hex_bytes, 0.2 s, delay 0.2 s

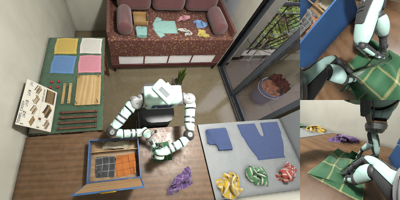R 213 1548 322, 56 82 8, 13 0 -99, 0, tips 12 33 105, 20 44 106, 2 40 106. L 214 1549 226, 54 84 7, 83 -54 11, 0, tips 12 -33 105, 18 -42 105, 3 -40 106. Base. Camera 1580, 8 89 45, 100 -9 0

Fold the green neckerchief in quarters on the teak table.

800800800800800800FFF800800800800800800800800800800800800800800800FFF800800800800800800800800800800800800
